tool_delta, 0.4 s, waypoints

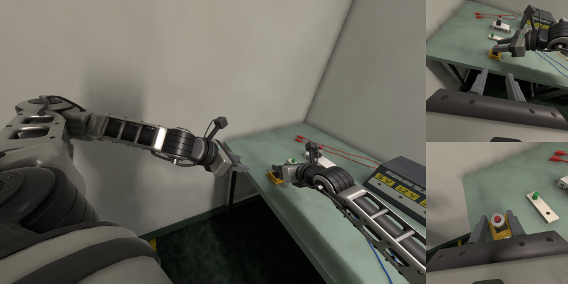R 265 396 395, -12 57 81, 99 0 14, 42. L 84 303 318, 76 57 31, 38 0 -93, 40. Base. Camera 1264, 0 58 82, 100 0 0

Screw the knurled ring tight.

R520570379490500506500 L520497571500461499504 B500500500
